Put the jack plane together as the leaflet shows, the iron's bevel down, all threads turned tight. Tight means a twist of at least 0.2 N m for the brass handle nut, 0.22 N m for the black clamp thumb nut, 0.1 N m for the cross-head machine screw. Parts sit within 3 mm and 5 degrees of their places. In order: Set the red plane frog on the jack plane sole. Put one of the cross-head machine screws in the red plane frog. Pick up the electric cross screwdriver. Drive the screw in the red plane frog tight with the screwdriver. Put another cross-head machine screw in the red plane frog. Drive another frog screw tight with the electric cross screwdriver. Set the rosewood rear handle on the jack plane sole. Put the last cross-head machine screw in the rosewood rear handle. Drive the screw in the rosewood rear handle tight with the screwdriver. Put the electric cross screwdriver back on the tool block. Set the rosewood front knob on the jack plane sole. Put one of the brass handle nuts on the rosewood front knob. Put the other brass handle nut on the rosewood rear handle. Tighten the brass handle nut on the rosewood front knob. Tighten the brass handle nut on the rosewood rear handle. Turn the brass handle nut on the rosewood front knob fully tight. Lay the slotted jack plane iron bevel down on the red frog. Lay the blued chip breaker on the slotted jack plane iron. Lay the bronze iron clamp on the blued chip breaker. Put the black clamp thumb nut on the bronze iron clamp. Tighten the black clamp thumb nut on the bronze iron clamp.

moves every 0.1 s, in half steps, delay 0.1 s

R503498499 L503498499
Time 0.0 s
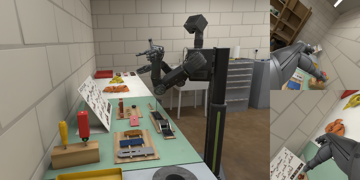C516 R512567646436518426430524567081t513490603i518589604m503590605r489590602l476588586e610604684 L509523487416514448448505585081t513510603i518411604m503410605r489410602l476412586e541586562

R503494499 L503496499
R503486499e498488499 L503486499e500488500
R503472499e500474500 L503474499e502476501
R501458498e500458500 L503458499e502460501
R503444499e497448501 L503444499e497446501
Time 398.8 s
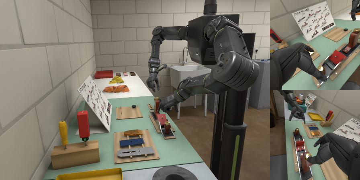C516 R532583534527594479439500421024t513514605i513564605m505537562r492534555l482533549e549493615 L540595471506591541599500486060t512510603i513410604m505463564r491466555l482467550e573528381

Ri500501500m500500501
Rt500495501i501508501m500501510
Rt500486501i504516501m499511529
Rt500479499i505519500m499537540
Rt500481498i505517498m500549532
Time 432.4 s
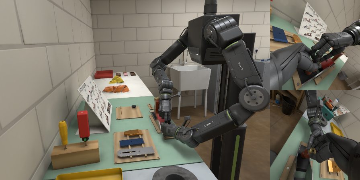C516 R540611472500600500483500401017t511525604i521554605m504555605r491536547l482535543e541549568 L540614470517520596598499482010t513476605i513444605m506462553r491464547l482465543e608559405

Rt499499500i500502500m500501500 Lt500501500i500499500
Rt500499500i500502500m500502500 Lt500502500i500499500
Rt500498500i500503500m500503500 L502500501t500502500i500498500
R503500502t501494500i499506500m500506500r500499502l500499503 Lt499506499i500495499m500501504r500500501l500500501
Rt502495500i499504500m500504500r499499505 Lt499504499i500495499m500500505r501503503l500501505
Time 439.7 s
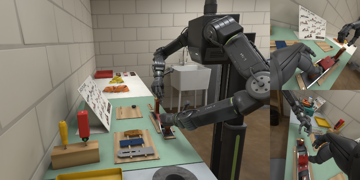C516 R536584508524595481444498417032t512517604i520562605m505562606r492534555l482534549e553531608 L539602468519551584598500478025t512486604i513435605m505463562r492466555l482467550e602542386

R485488599485540480500 L502460508459506510500
R486486597488540482500 L499458502463504511500
R487480600492540487500 L491456484466508511500
R487474607494542491500 L482452470467518513500
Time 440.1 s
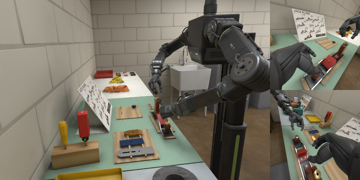C516 R534582523529590468427499432032t512517604i520562605m505562606r492534556l482534549e566523620 L538596469518568571597501475025t512486604i513435605m505463562r492466555l482467550e582525378

R490470610499542494500 L472448464468526514500
R491466608501542498500 L467448463473530515500e452414489
R491466601504540501500 L467450467475530515500e458420493
R492466596506538502500 L467452470478528514500e458424500
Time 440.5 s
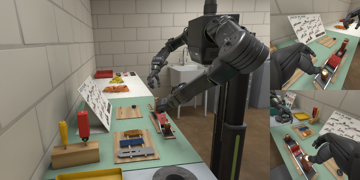C516 R532577540522590462413500450032t512517604i520562605m505562606r492534556l482534549e580512628 L534589463520580556592503462025t512486604i513435605m505463562r492466555l482467550e573511375

R493468592506536502500 L466454472478528514500e456422504
R491470586506534502500 L467458470477524513500e472432502
R493472578506532502500 L470462472479522512500e486452503
R494474571506528502500 L475464476480522511500e501468498
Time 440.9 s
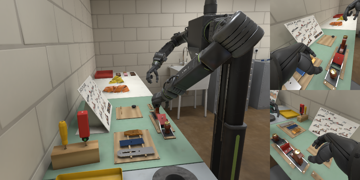C516 R530572554514591461405501468032t512517604i520562605m505562606r492534556l482534549e591502630 L528582458521588543586504449025t512486604i513435605m505463562r492466555l482467550e568500375

R496474565503526502500 L478466480484522509500e508480496
R496474570503528502500 L474462477480524511500e508486496
R494472576503532502500 L469454474478528514500e515488496
R494474571506530502500 L467448470475532515500e515490493
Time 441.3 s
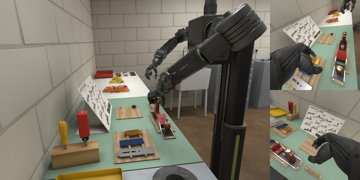C516 R528568565507592462401500483032t512517604i520562605m505562606r492534556l482534549e599495631 L524577454520593531579503438025t512486604i513435605m505463562r492466555l482467550e570497375

R496478558504524501500 L467448470475532515500e513494495
R498486538 L474456475479526512500e508496496
R499492519502508501500 L479468481486520510500e504500498
L489482488491512506500e501500498
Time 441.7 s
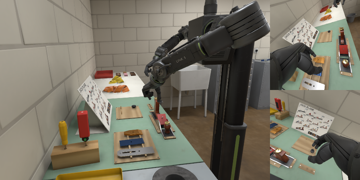C516 R527565573503593463400500494032t512517604i520562605m505562606r492534556l482534549e604491630 L519570449517597517568501427025t512486604i513435605m505463562r492466555l482467550e572497374

Le498500499
L499496497
hold
hold
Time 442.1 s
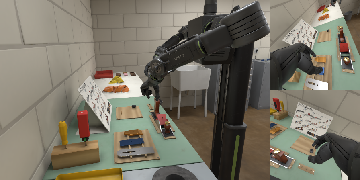C516 R527565573502593463400500495032t512517604i520562605m505562606r492534556l482534549e604491630 L518569448516598514566500425025t512486604i513435605m505463562r492466555l482467550e572497374

hold
hold
hold
L504500498
R502500497
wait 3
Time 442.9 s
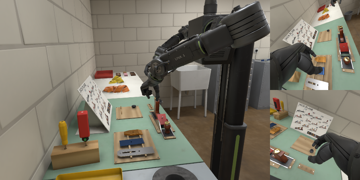C516 R527565573502593463400500495032t512517604i520562605m505562606r492534556l482534549e604491630 L518569448516598514566500425025t512486604i513435605m505463562r492466555l482467550e572497374

hold
R503504499e504512501 L501504498e498506499
R503516499e503522499 L501516498e500520500
R503534499e503540499 L503534499e500540500
R503554499e497554501 L502554501e500554500
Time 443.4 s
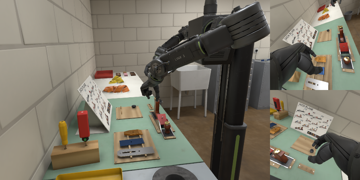C516 R527567573502593463400500495032t512517604i520562605m505562606r492534556l482534549e604494630 L518570448516598514566500425025t512486604i513435605m505463562r492466555l482467550e572499374

R503568499e494562501 L502568501e494560501
R503568499e494560501 L502568501e494558501
R502560501e497558501 L501560498e497556501
R502554501e500554500 L503554499e500554500
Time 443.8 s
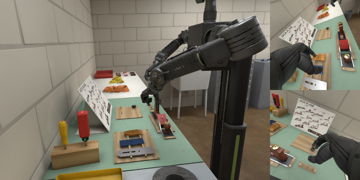C516 R527577573502593463400500494032t512517604i520562605m505562606r492534556l482534549e603504630 L518581448516598514566500425025t512486604i513435605m505463562r492466555l482467550e572508374

R503550499e500554500 L503550499e503554499
R503542499e503550499 L503542499e504552498
Re506536499 Le506538499
hold
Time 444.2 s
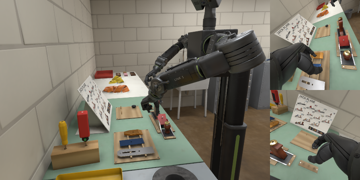C516 R527585573502593463400500495032t512517604i520562605m505562606r492534556l482534549e604511630 L518588448516598514566500425025t512486604i513435605m505463562r492466555l482467550e572517374

hold
hold
hold
L498504496499504502500
L491510489498508503500
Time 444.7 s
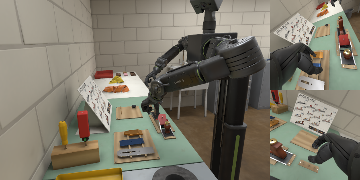C516 R527585573502593463400500495032t512517604i520562605m505562606r492534556l482534549e604512630 L518589448516598514566500425025t512486604i513435605m505463562r492466555l482467550e572518374

L479518478498518506500
Re502500501 L468528468496526509500e478512507
L460536460495536511500e473516511
L454542454494540513500
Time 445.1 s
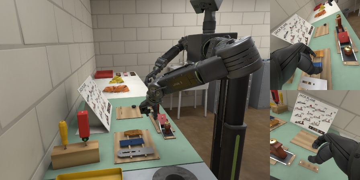C516 R527585573502593463400500495032t512517604i520562605m505562606r492534556l482534549e604512630 L514592444514598511558501419025t512486604i513435605m505463562r492466555l482467550e569519375

L452542450494542515500
L452542450494542515500
L452542450493542517500
L454542451493542517500
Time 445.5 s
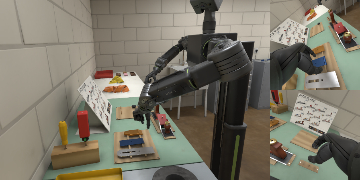C516 R527585573502593463400500495032t512517604i520562605m505562606r492534556l482534549e604512630 L506599436509599506538502408025t512486604i513435605m505463562r492466555l482467550e563521377

L457540456494540515500
L463534462494534513500
L472524471496526509500
L482516480495516507500
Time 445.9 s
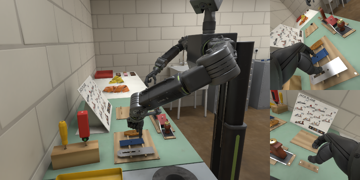C516 R527585573502593463400500495032t512517604i520562605m505562606r492534556l482534549e604512630 L499606429502600502518501402025t512486604i513435605m505463562r492466555l482467550e557525380

L491508489
L496504495498504503500
hold
hold
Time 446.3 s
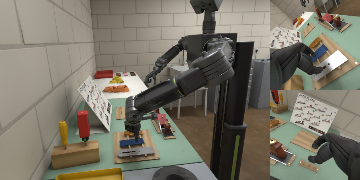C516 R527585573502593463400500495032t512517604i520562605m505562606r492534556l482534549e604512630 L497607427500600500513500401025t512486604i513435605m505463562r492466555l482467550e556525381

L503498499500500500500
hold
Li500499500m500500501
Lt500505501i501493501m500500510
Lt500514501i504485501m499489529
Lt500521500i506480500m499463540
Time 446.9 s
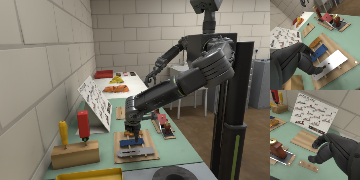C516 R527585573502593463400500495032t512517604i520562605m505562606r492534556l482534549e604512630 L497607427500600500512500401033t512491605i514428606m505463574r492466555l482467550e556525381

Lt500519498i505486499m500451532
Li504490498m501459515
Lm501477502
hold
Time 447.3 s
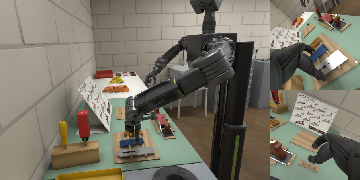C516 R527585573502593463400500495032t512517604i520562605m505562606r492534556l482534549e604512630 L497607427500600500512500401081t512510603i519411604m505414606r492466555l482467550e556525381

hold
L503526499t500493501i500503501m500502500
L503548499t500491501i500508501m500509500
L503550499t500492501i500511501m500512500
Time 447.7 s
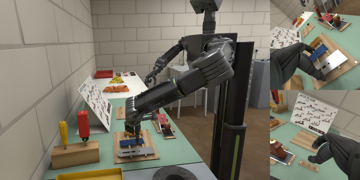C516 R527585573502593463400500495032t512517604i520562605m505562606r492534556l482534549e604512630 L497610427500600500512500401078t512505604i520414605m505414605r492466555l482467550e555527382

Lt500494500i500505500m500505500
Lt500496500i500504500m500504500
Lt500495501
Lt501486500i500507500m500508499r500500498l500500498
